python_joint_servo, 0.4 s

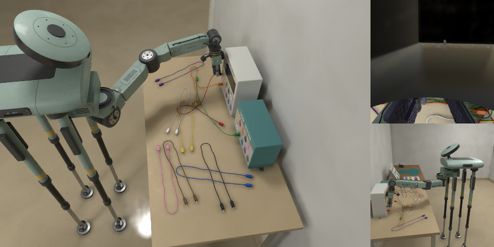R joints -55 101 88 48 -98 -90 5, 849 339 120, 17 0 -99, 1 -100 0, 12. Torso joints 607. Base. Camera 477 -896 1175, 9 63 -77, 99 -14 0
arm.servo_j([-0.956, 1.771, 1.528, 0.840, -1.710, -1.565, 0.089])
arm.gripper.move(0.012)
torso.move(0.607)
base.move(0.000, 0.000, 0.000)

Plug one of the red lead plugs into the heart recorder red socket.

arm.servo_j([-0.976, 1.766, 1.510, 0.870, -1.702, -1.528, 0.076])
arm.gripper.move(0.000)
